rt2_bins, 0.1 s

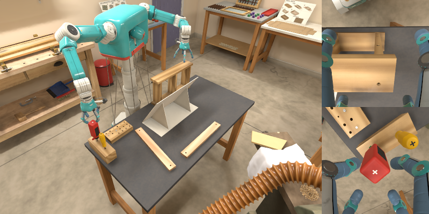R 204 -743 261, 1 -1 -100, -19 -98 0, 58, tips 0 -36 124, 36 0 123, 0 36 123, -36 0 123. L 459 116 281, 0 -1 -100, -38 92 -1, 126, tips 0 73 123, 72 0 123, 0 -72 124, -73 0 124. Base. Camera 856 -1351 1033, -28 71 -65, 93 38 1

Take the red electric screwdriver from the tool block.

0 127 127 128 128 128 128 139 128 128 128 128 128 128 128 128 128 128 128 128 128 128 128 128 128 128 0 128 128 128 128 128 128 128 128 128 128 128 128 128 128 128
